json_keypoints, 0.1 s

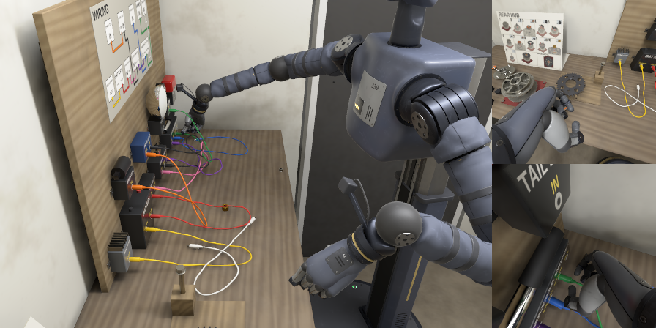R 588 -619 39, 52 28 -81, -17 -89 -42, 11, tips 18 28 106, 18 65 108, 6 44 73, -10 40 64, -21 39 57. L 382 359 191, 4 -53 -84, -92 -34 17, 10, tips 18 -29 107, 17 -65 108, 7 -43 74, -10 -40 66, -21 -39 59. Base. Camera 621 894 781, -17 -84 -51, -98 19 1
{"right": {"points": [525.4, -652.8, 135.4, 590.5, -605.3, 45.1, 585.0, -633.1, 32.0], "thumb": [17.6, 28.4, 106.5], "index": [17.7, 65.5, 107.9], "middle": [6.3, 43.7, 73.5], "ring": [-9.6, 39.9, 64.0], "little": [-21.4, 38.9, 57.5]}, "left": {"points": [377.3, 422.8, 292.8, 367.9, 353.6, 194.0, 396.0, 364.0, 188.8], "thumb": [17.6, -28.7, 106.5], "index": [17.4, -65.1, 107.8], "middle": [6.5, -43.2, 73.7], "ring": [-9.7, -40.4, 66.3], "little": [-21.4, -39.0, 59.5]}, "base": [0.0, 0.0, 0.000]}

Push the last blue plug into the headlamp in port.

{"right": {"points": [523.5, -653.3, 136.2, 588.6, -605.9, 45.9, 583.2, -633.5, 32.8], "thumb": [17.5, 27.7, 107.0], "index": [17.2, 65.7, 107.9], "middle": [6.3, 43.5, 74.2], "ring": [-9.6, 39.9, 65.7], "little": [-21.4, 38.8, 59.1]}, "left": {"points": [377.3, 422.8, 292.8, 367.9, 353.6, 194.0, 395.8, 363.9, 188.8], "thumb": [17.6, -28.4, 106.4], "index": [17.1, -64.8, 107.8], "middle": [6.5, -43.5, 73.7], "ring": [-9.8, -40.6, 66.5], "little": [-21.2, -39.0, 59.7]}}
